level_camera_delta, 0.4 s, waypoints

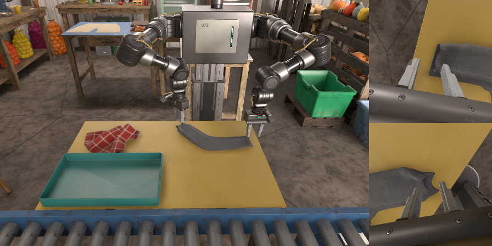R -21 706 1123, 3 100 -2, -63 3 77, 34. L 333 702 984, -3 100 0, -99 -3 -11, 42. Base. Camera 1572, 0 55 84, 100 -1 0

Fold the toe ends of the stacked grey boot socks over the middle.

R510483492494500494514 L524477505499500509507 B500500500
